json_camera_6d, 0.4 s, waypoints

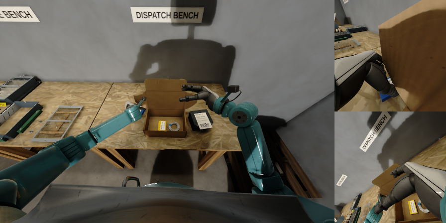R 68 -78 463, -98 -7 19, 19 -57 80, 96, tips 15 -12 123, 21 106 124, 4 106 125. L -202 -34 758, 27 3 96, 91 33 -26, 49, tips 16 -3 124, 15 -91 126, 6 -43 74. Base. Head 2 51. Camera 643, 0 -63 -78
{"right": {"position": [0.068, -0.078, 0.463], "rotation": [-0.049, -0.819, -0.571, 0.194, -0.569, 0.799], "gripper": 0.096, "thumb": [0.015, -0.012, 0.123], "index": [0.021, 0.106, 0.124], "middle": [0.004, 0.106, 0.125]}, "left": {"position": [-0.202, -0.034, 0.758], "rotation": [0.323, -0.944, -0.065, 0.907, 0.328, -0.265], "gripper": 0.049, "thumb": [0.016, -0.003, 0.124], "index": [0.015, -0.091, 0.126], "middle": [0.006, -0.043, 0.074]}, "base": [0.000, 0.000, 0.000], "head": [0.041, 0.895]}

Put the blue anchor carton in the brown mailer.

{"right": {"position": [0.068, -0.078, 0.463], "rotation": [-0.049, -0.819, -0.571, 0.194, -0.569, 0.799], "gripper": 0.096, "thumb": [0.015, -0.012, 0.123], "index": [0.021, 0.106, 0.124], "middle": [0.004, 0.106, 0.125]}, "left": {"position": [-0.202, -0.027, 0.767], "rotation": [0.328, -0.942, -0.066, 0.904, 0.334, -0.269], "gripper": 0.049, "thumb": [0.015, -0.003, 0.124], "index": [0.015, -0.091, 0.125], "middle": [0.006, -0.043, 0.074]}, "base": [0.000, 0.000, 0.000], "head": [0.042, 0.895]}
